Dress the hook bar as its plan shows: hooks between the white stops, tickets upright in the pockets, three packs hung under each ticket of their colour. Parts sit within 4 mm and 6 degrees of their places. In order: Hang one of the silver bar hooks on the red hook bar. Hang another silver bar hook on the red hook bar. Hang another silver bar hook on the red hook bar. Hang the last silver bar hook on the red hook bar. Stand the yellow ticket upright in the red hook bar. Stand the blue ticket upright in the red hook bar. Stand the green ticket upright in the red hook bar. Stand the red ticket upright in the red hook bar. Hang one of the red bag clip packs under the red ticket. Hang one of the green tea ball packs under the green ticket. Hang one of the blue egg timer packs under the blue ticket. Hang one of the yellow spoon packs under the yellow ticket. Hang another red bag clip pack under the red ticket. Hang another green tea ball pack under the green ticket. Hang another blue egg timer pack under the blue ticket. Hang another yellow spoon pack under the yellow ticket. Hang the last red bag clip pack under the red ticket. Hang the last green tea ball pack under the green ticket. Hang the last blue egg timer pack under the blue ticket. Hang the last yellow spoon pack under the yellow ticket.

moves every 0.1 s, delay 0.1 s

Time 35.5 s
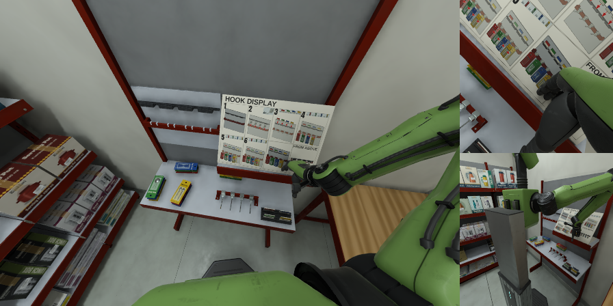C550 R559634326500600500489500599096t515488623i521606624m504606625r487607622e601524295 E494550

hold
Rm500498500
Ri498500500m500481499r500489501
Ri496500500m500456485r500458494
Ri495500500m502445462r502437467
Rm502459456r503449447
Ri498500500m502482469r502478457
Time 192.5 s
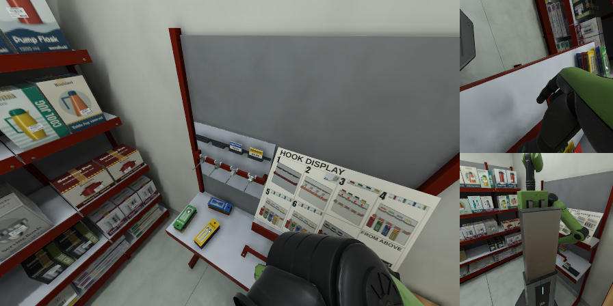C538 R542707300535585539406533514048t515503625i515590626m506543574r490540566e592610245 E456538

B500500433
B500500438
B500500444
B500500450
B500500458
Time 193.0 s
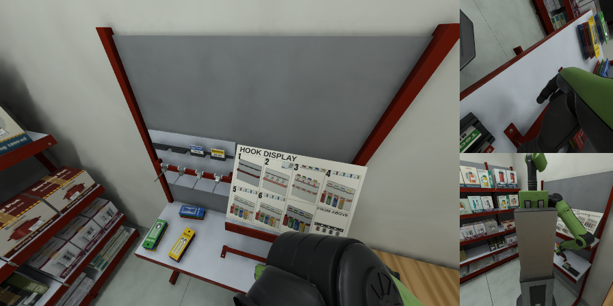C538 R542707301535585540406533514048t515503625i515590626m506543574r490540566e592610245 E456538

B500500466
R499500500 B500500474
B500500481
B500500490
R499499500
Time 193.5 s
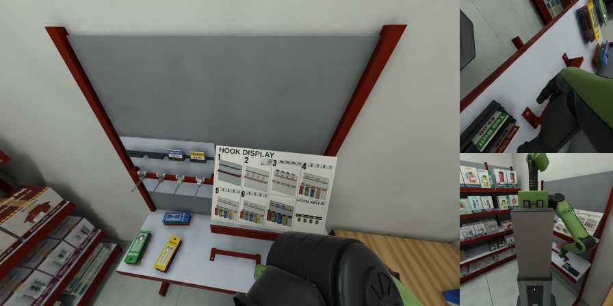C538 R542707301535585540406533514048t515503625i515590626m506543574r490540566e591610247 E456538

hold
hold
R500500500
hold
hold
R500500497500500502500
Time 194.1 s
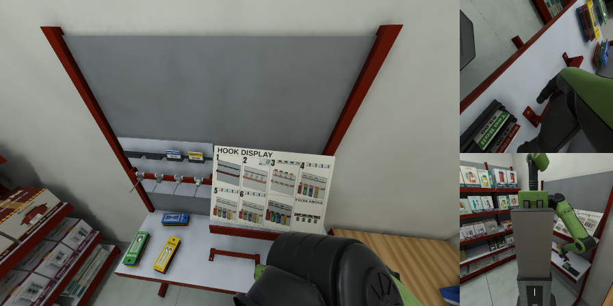C538 R542707300535585540406532514048t515503625i515590626m506543574r490540566e591610247 E456538

R500501493500500504500
R503504487501499508500
R506506481502499511500
R510507478502499513500
R513506479503499514500
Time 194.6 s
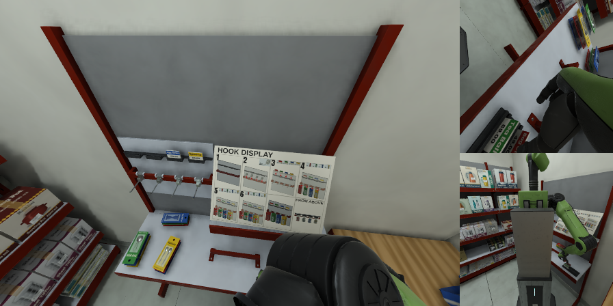C538 R544710293521588542402517513048t515503625i515590626m506543574r490540566e593606242 E456538

R516505484503498513500
R518505490504497510500
R514504497503497507500
R509502501503498504500
R504501502
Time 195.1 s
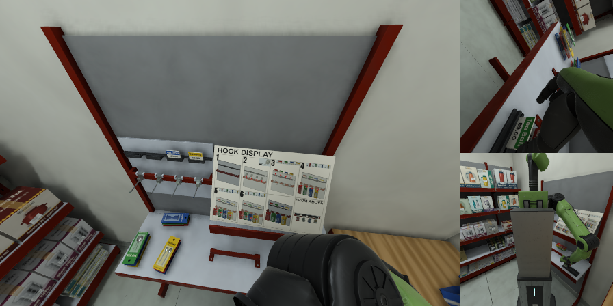C538 R550712289505588547400500509048t515503625i515590626m506543574r490540566e595604242 E456538

R501500501
R500500500500500500500
hold
R500500500
hold
R500504502501500500500
R500509504502501500500
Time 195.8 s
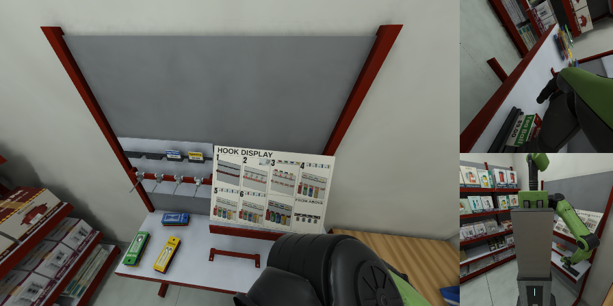C538 R551713290504588548400500509048t515503625i515590626m506543574r490540566e595604242 E456538

R500513507502501499500
R500515508503501499500
R501513507
R501510505501501500500
R500508504501501500500
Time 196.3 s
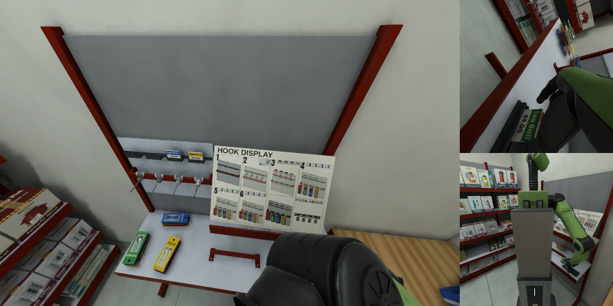C538 R551719293505586551401500511048t515503625i515590626m506543574r490540566e590611243 E456538

R500506503
R500503502
R500501501500500499500
hold
Rt500503500i500497500
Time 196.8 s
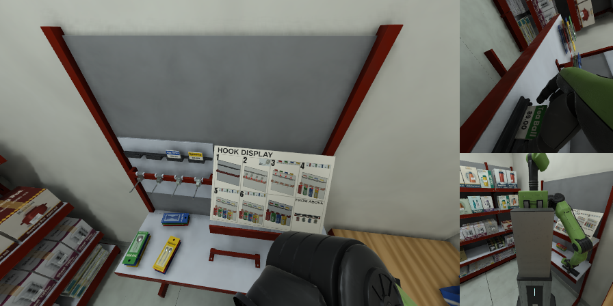C538 R551721294506585552401501511048t515503625i515590626m506543574r490540566e589612243 E456538

Rt500504500
Ri500497500
Rt500504500i500496500
Rt500504500
Ri500496500
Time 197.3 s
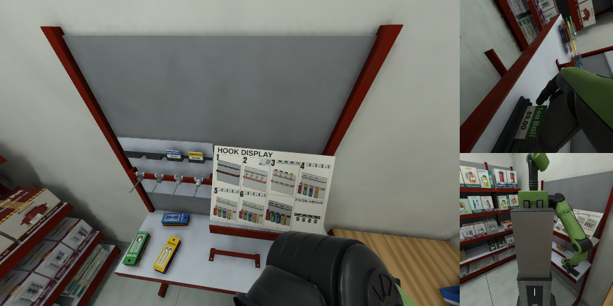C538 R551721294506585552401501511040t515509625i515585626m506543574r490540566e589612243 E456538

Rt500503500i500496500
Rt500503500i500496500
Rt500503500i500496500
Rt500501500i500499500
Rt500505500i500495500m500500498r500500498
Rt500506499i500494499m500500497r500500497
Rt500507499i500493499m500500497
Rt500508499i500492499m500500497r500500497
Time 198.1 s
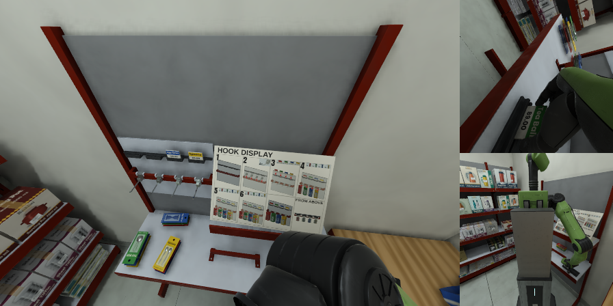C538 R551721294506585552401501511036t515512624i515581625m506544572r490540564e589612244 E456538

Ri501492500m500500497r500500497
Rm500500497
Rm500500497r500500497
R500499500
R500494500499500500500m500500497r500501498
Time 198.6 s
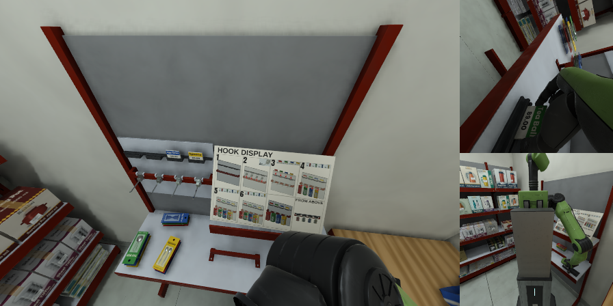C538 R551721294506585552401501511035t515512624i515581626m506544567r490540559e589612244 E456538

R500488500498500500500
R498482501498498501500
R494477503499496503500m500501499r500501499
R484472505501495506500
R473468507502495509500
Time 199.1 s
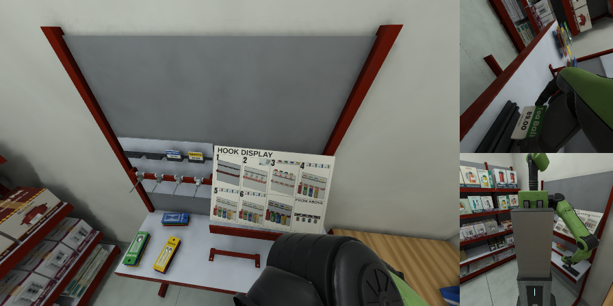C538 R548710295500586550400496507036t515512624i515581626m506544564r490542557e595605246 E456538

R462466509502496512500
R455464510503497515500
R453461510503497516500
R452459510503497516500
R453458511504497516500
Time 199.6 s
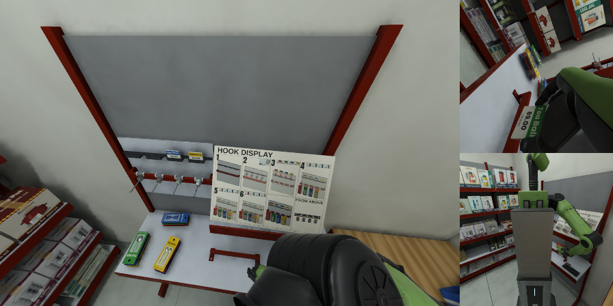C538 R524690300476581554404471500036t515512624i515581626m506545564r490542557e597603248 E456538

R455458511504498517500
R457457510504498516500
R459456509504498515500
R462456508504498515500
R465455508504498515500
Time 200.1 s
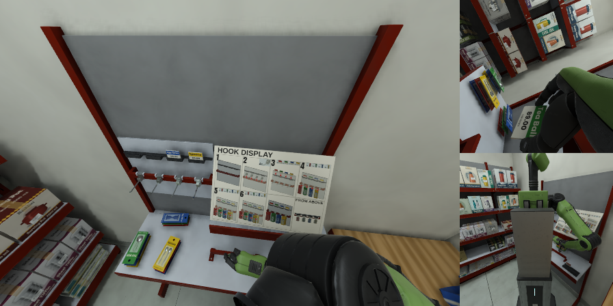C538 R498664306450565558418443493036t515512624i515581626m506545564r490542557e595606250 E456538

R467455508505498514500
R468455508505498514500
R470456508505498513500
R472456509505498512500
R474456510506499512500
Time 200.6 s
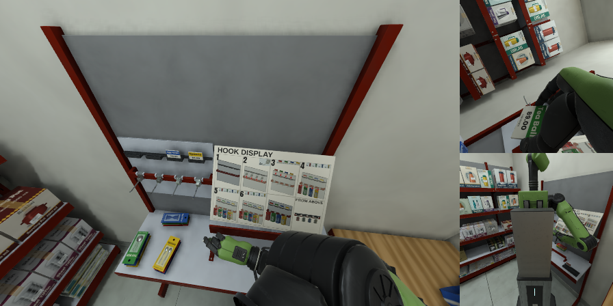C538 R483642310436548560432428486036t515512624i515581626m506545564r490542557e591612253 E456538

R475456511506500512500
R475456513506501511500
R475455515507501510500
R476455518508502509500
R476456522507504508500
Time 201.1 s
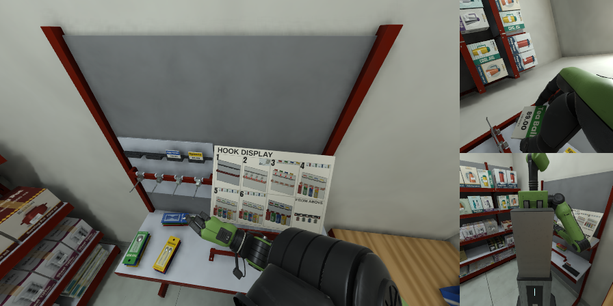C538 R469617318430527566447419477036t515512624i515581626m506545564r490542557e581622259 E456538

R476459526507506507500
R477461529506507506500
R477463532505509505500
R477465535504510503500
R476467538502511502500
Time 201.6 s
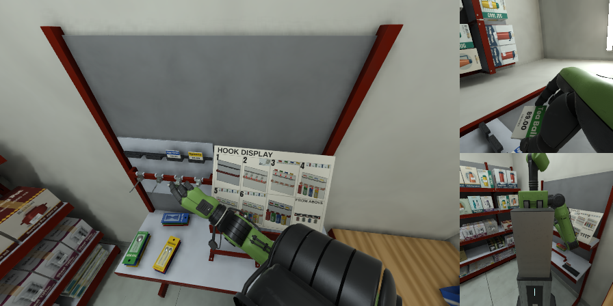C538 R457596335438513577452416476036t515512624i515581626m506545564r490542557e559634270 E456538

R475469541500512500500
R473473543497512498500
R470475543495511496500t501508500
R467479542493510494500
R464482539491508491500
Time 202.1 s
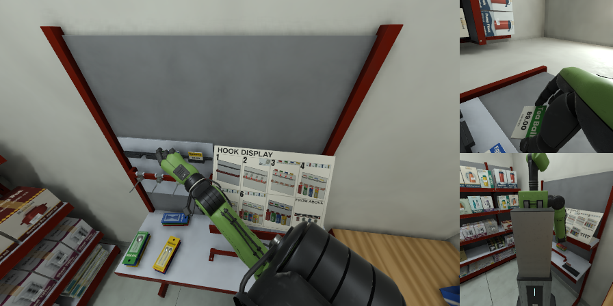C538 R443582358456520587444417491036t515512624i515581626m506545564r490542557e525637285 E456538

R461486534488506487500
R460489530487504484500
R460494524487501482500
R462498519486499479500
R467502512486497477500
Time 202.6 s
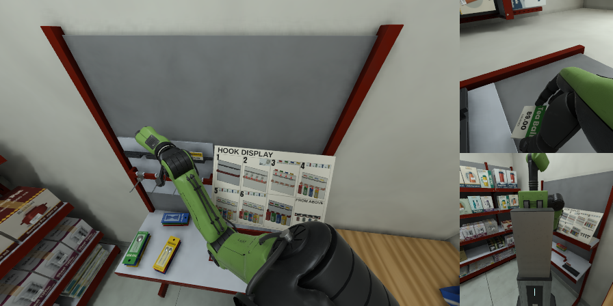C538 R421578373473554580420441512036t516512624i515581626m506545564r490542557e492622300 E456538

R473506507486496475500
R480512504487495474500
R488516503487495475500
R496520503488495477500
R502521504490496479500
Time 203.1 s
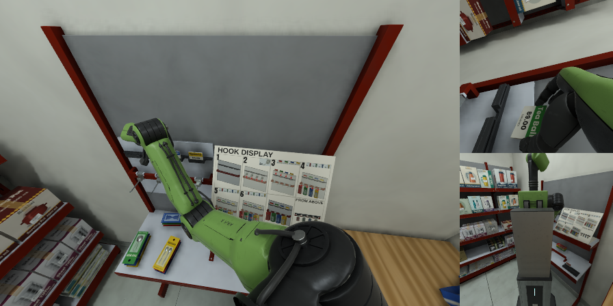C538 R415586375495576565403481513036t516512624i515581626m506545564r490542557e477605309 E456538

R506519504492497484500
R506514503494499489500
R504507501
hold
R500500499500500500500
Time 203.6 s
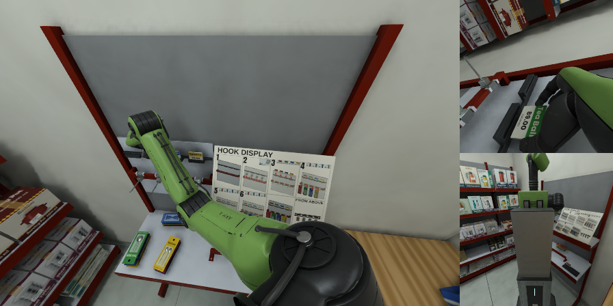C538 R418592376507581558401500512036t516512624i515581626m506545564r490542557e476601312 E456538

hold
hold
R500502500
R500503500
R500505500
R500505500
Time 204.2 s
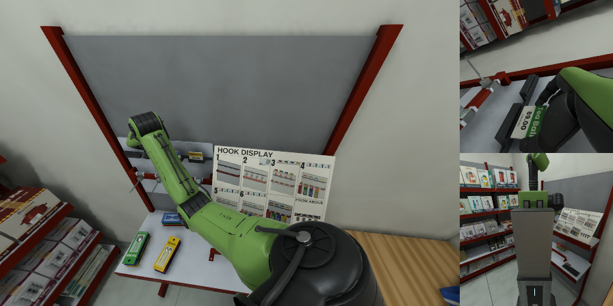C538 R418593376507581558401500512036t516512624i515581626m506545564r490542557e476602311 E456538

R500505500
R500503500
R500503500
R500503500
hold
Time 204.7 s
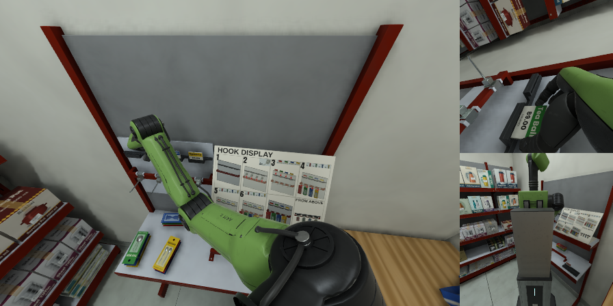C538 R418596376507581558401500512036t516512624i515581626m506545564r490542557e477603311 E456538

R500502499501499500500
hold
R500502500500500500500
hold
hold
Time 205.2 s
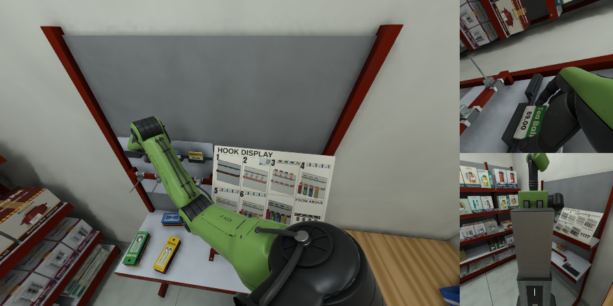C538 R418596376506581559401500511036t516512624i515581626m506545564r490542557e477604310 E456538

hold
Rt500506500i500494499m500500501
R500501500501500500500t500505500i500495499m500500502r500500501
R500502500t500504500r500500502
R500503500i500497500m500499503r500499503
Rt500504500
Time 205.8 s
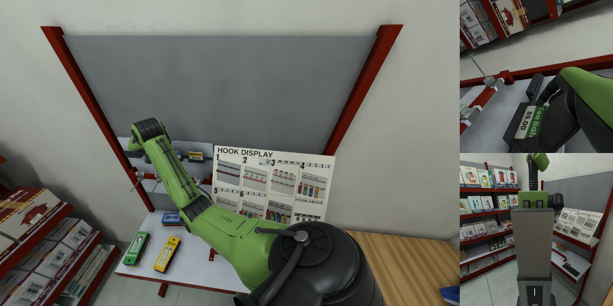C538 R418597376506580559401500511036t515511625i515581625m506544566r490542559e478604310 E456538

R500501499t500503500m500499503r500499502
R500501499500500500500
Rm500500502r500500502
R499500500
Ri500497500
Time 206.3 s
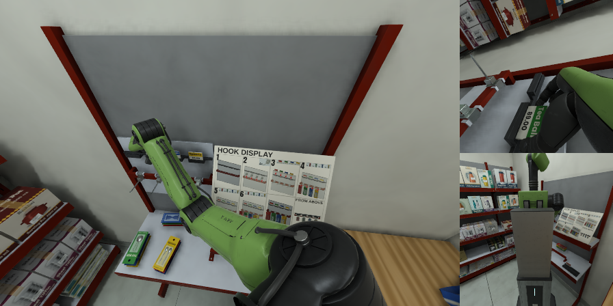C538 R418598376506580559401500511036t515511625i515581625m506543570r490541562e478605310 E456538

Rt500502500i500498500
Rt500501500i500499500
Rt500499500i500501500
Rt500498500i500503500
Rt500496500i500504500
Rt500496500i500504500
Rt500498500i500503500m500500501r500500501
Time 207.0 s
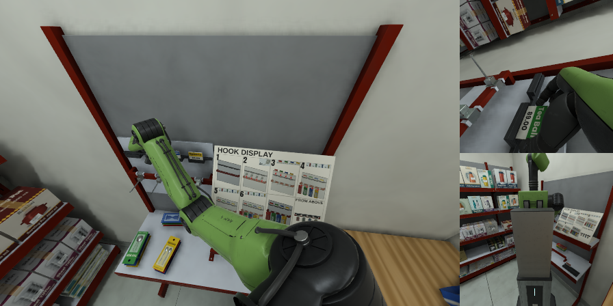C538 R418598376506580559401500511041t515508625i514585625m506543570r490541562e478605310 E456538

Rm500500503r500499502
Rm500500503r500499503
Rm500500503
hold
hold
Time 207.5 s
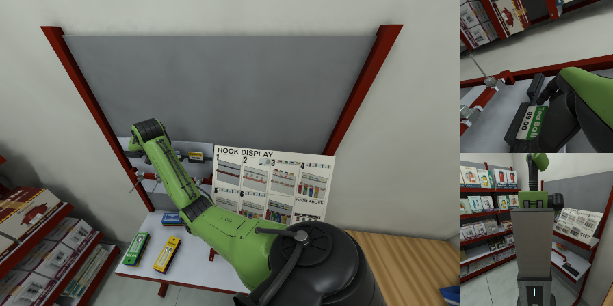C538 R417598376506580559401500511043t515507625i514586625m506543574r490540565e478605310 E456538

R500495496t500496500i500504500
R500488492500499501500
R499481486500499503500
R499478482500500505500
R502482484501503511500
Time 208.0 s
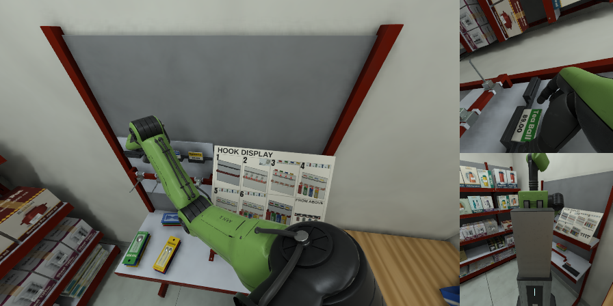C538 R417592372503580559401496510048t515504625i514590625m506543574r490540565e476604309 E456538

R506490489503506517500
R512501495505509521500
R519507499507510523500
R525510499509509524500
R530510496510508524500
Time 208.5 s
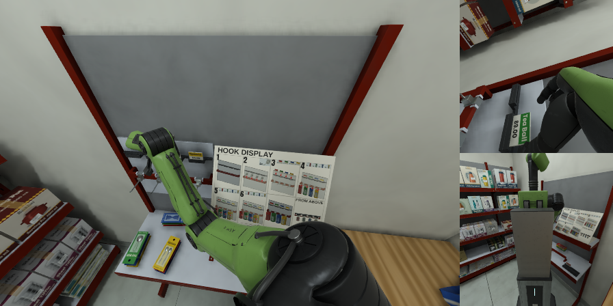C538 R422590368484573567410462521048t515503625i514590625m506543574r490540565e488620300 E456538

R534510491511506522500
R536510487511503520500
R536510480512500519500
R536509474512497517500
R535510468511494514500
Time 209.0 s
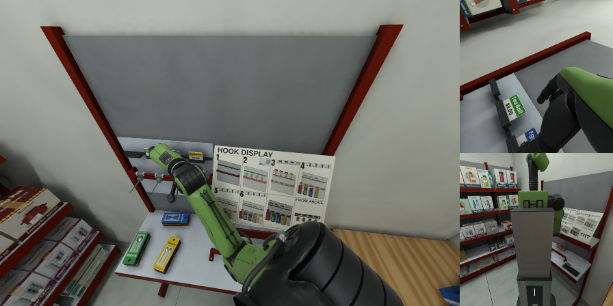C538 R440594361464548580433427514048t515503625i514590625m506543574r490540565e520637285 E456538

R532511463509491512500
R529514459507489509500
R525516457506488507500
R523520457503488505500
R522523459501488503500
